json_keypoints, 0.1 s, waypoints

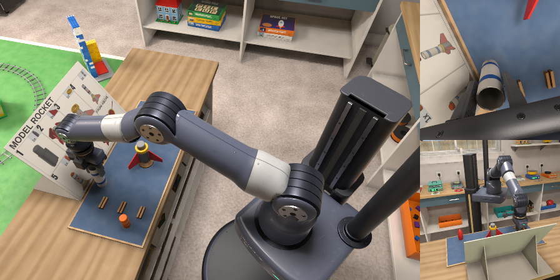R 370 -557 91, 0 1 -100, -49 87 0, 40. Base. Camera 445 115 970, -41 -46 -79, -75 67 0
{"arm": {"points": [370.2, -557.8, 210.5, 385.1, -583.1, 90.4, 355.7, -531.0, 90.7]}, "base": [0.0, 0.0, 0.000]}

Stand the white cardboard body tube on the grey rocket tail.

{"arm": {"points": [371.1, -557.2, 210.7, 384.4, -579.8, 90.6, 357.6, -533.2, 90.9]}}
